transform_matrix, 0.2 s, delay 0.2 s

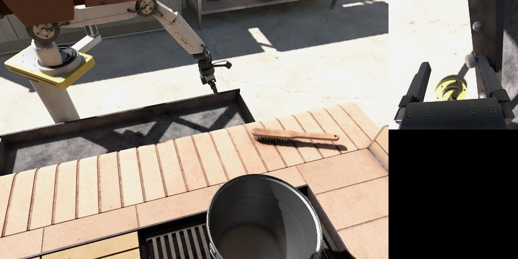R 500 424 32, 37 -4 -93, 57 -78 26, 68. Camera 868 -500 879, -31 59 -75, 90 44 -2
matrix: 0.733 0.571 0.370 0.500 0.626 -0.779 -0.035 0.424 0.268 0.257 -0.928 0.032; gripper: 0.068

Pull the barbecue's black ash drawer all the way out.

matrix: 0.775 0.518 0.362 0.493 0.565 -0.824 -0.031 0.422 0.283 0.228 -0.932 0.066
